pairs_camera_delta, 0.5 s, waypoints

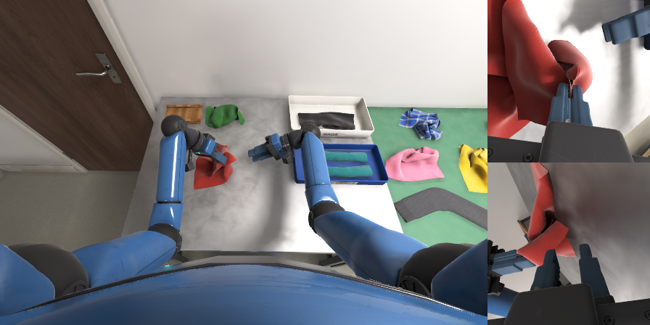R 38 -27 851, -87 32 37, 49 52 70, 26. L -81 -10 801, 55 41 73, 76 12 -64, 3. Base. Head 0 60. Camera 786, 0 -50 -87

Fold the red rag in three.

R: position x=-4 y=+1 z=+3 rotation rx=+7.6 ry=-3.1 rz=-3.0 | L: position x=+0 y=+0 z=-1 rotation rx=+0.0 ry=+0.6 rz=-0.4 grip=+3 | base forward=+0 left=+0 turn_left=+0.0
